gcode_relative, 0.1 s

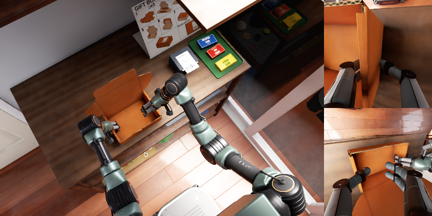R 624 -79 1003, 12 48 -87, 0 87 49, 33, tips 0 -26 146, 12 24 146, -12 24 146. L 674 112 883, 0 -26 -96, -1 96 -26, 3, tips 0 9 142, 12 -12 144, -12 -11 145. Base. Camera 278 94 2089, 28 -20 -94, -56 -83 1

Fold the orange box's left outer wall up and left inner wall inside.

T1 G91 G1 X-0.1 Y-0.3 Z0.2 A0.1 B0.0 C0.0 S32.4
T2 G91 G1 X0.0 Y0.0 Z0.0 A0.0 B0.0 C0.0 S0.0
